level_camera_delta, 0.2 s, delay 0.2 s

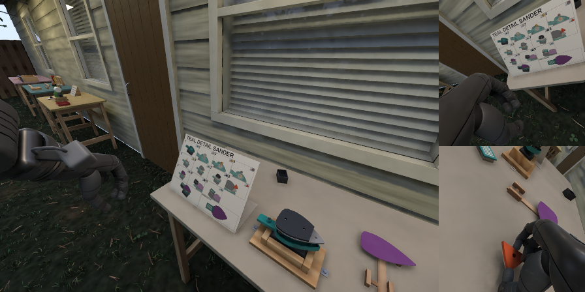R 657 572 143, -4 100 4, -80 -6 59, 18, tips 17 23 107, 17 69 108, 7 43 69, -10 40 61, -21 40 55. L -225 267 258, 0 100 0, -17 0 -99, 19, tips 15 -30 124, 24 -63 125, 7 -64 125, -10 -41 66, -21 -39 60. Base. Camera 591, 0 48 88, 100 0 0

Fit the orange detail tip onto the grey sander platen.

R444432524501502504485t500505498i501494498m500500496r500501496l500500497 L500500500500500500501t500500500i500499501m500500500r500500500l501500500 B500500500
